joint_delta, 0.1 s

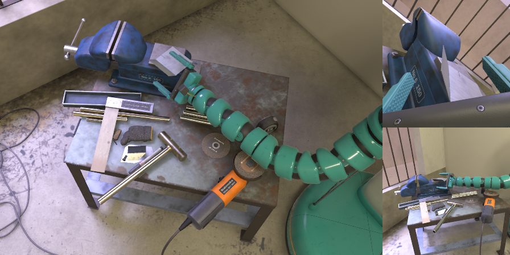R joints 89 3 -25 19 -19 0 99, 391 -795 140, 18 -98 0, -63 -12 77, 110. Torso joints 377. Camera 852 -100 1204, -33 -38 -87, -81 58 5

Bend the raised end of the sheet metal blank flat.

R501500500500500500499462
